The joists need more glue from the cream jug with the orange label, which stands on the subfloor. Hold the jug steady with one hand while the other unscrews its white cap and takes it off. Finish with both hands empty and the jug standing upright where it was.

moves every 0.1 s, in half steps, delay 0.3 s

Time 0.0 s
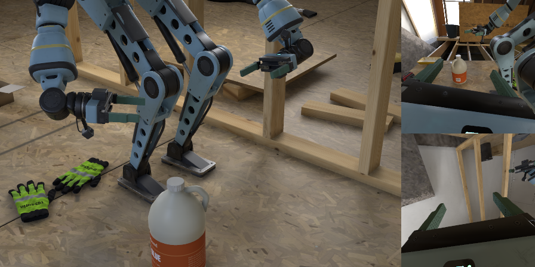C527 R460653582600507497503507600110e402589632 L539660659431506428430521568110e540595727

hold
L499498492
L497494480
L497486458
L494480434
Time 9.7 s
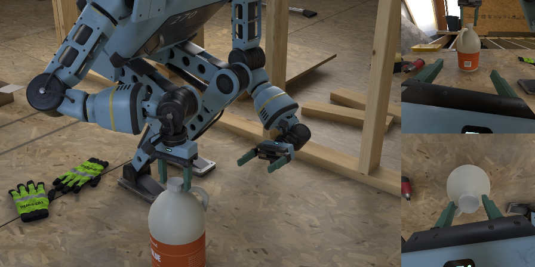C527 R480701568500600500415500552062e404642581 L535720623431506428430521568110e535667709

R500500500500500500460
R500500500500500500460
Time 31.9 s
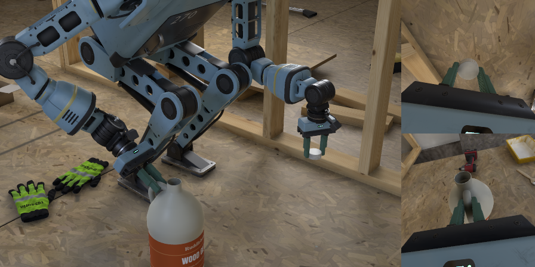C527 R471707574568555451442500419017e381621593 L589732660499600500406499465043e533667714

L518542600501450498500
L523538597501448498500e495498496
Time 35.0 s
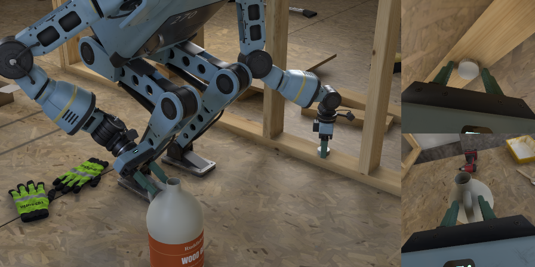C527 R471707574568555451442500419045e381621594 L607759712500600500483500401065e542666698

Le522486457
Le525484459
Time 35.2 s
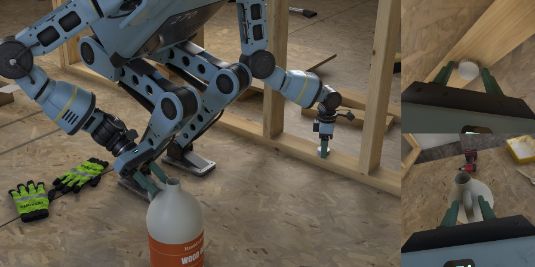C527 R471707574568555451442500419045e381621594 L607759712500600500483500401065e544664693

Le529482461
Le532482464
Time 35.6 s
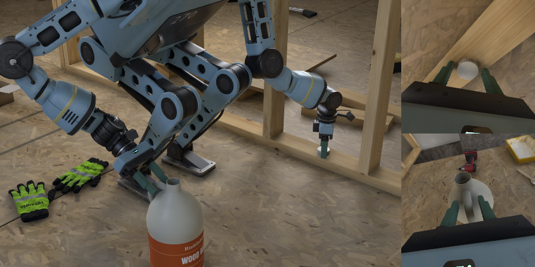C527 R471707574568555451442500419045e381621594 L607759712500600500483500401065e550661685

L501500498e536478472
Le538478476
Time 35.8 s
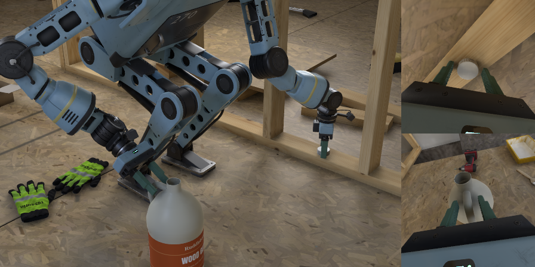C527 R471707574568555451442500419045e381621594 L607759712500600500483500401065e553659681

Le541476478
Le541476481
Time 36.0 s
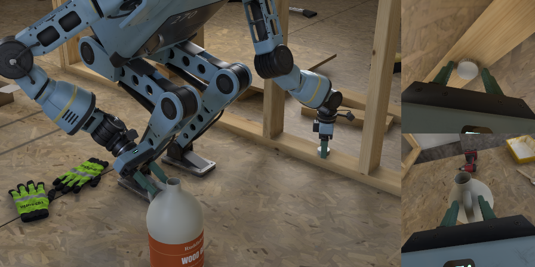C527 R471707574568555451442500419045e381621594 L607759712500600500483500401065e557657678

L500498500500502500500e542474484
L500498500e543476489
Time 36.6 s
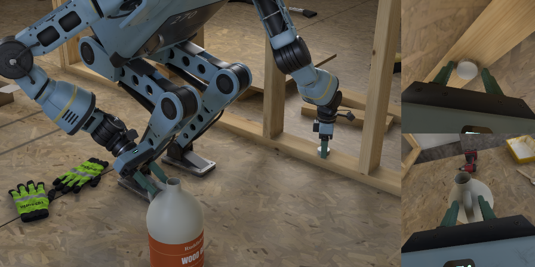C527 R471707574568555451442500419045e381621594 L607759712500600501483501402065e570649673

R477484515 L500466497
R464472525 L501448498
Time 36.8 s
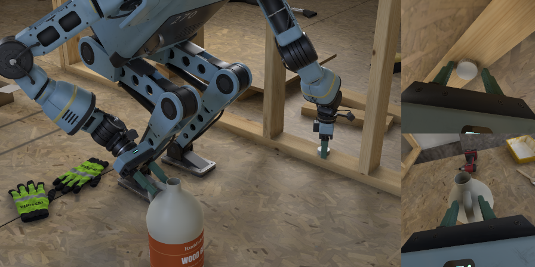C527 R471707574568555451442500419045e381620594 L607759712500600501483501402065e574647672

R452462534 L500430500
R446454540 L500420500499498502500
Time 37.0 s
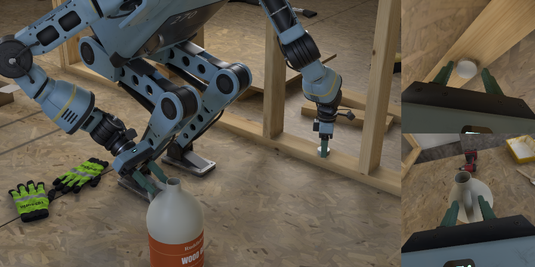C527 R469706575568555451442500419045e380618593 L607756712500600501483501402065e573645670

R448456536 L501422498
R456464532 L500434500500500500500e508464469
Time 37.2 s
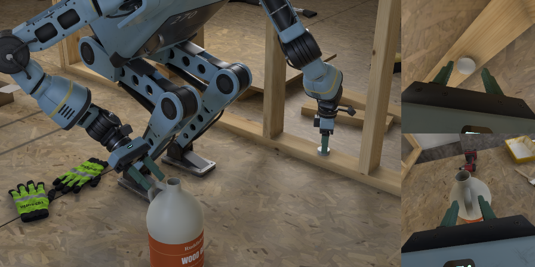C527 R464702578568555451442500419045e377612592 L607750712500600501483501402065e573642665

R469474522 L500454500e508472479
R482484514 L500472500
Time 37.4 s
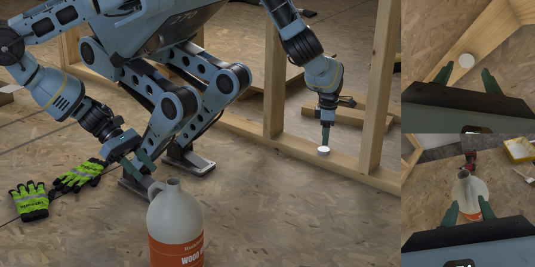C527 R457696584568555452442500418045e376606591 L607739712500600500483500401065e574637661

R491492506 L500488500
R496498502
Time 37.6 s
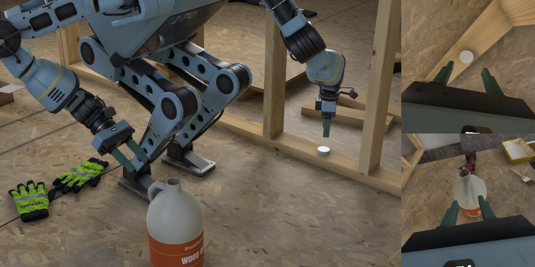C527 R454694586568555452442500418045e375602589 L607734712500600501483501401065e575634658

L500500500
hold
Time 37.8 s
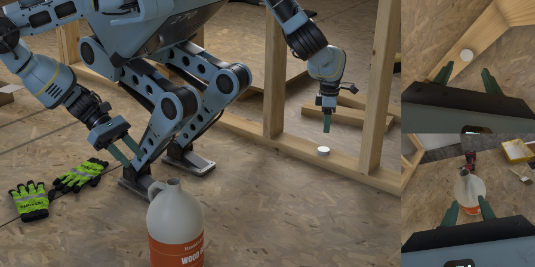C527 R452692587568555452442500419045e375601589 L607732712500600501483501401065e575633657

hold
hold
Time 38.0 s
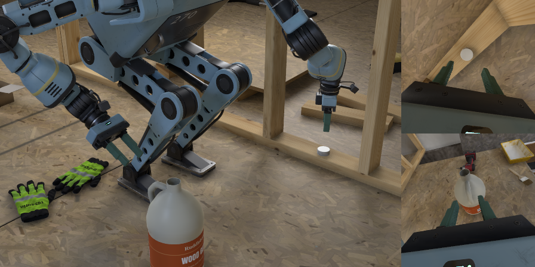C527 R452692587568555452442500419045e375601589 L607732712500600501483501401065e575633657

hold
hold
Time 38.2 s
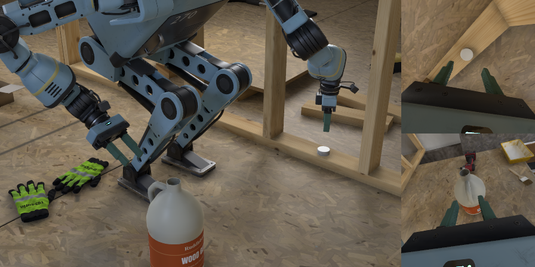C527 R452692587568555451442500419045e375601589 L607732712500600501483501401065e575633657

hold
hold
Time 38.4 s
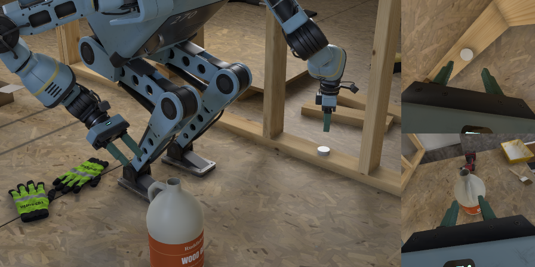C527 R452692587568555451442500419045e375601589 L607732712500600501483501401065e575633657

hold
hold
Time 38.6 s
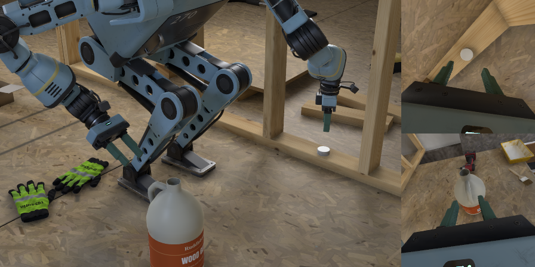C527 R452692587568555451442500419045e375601589 L607732712500600501483501401065e575633657

done
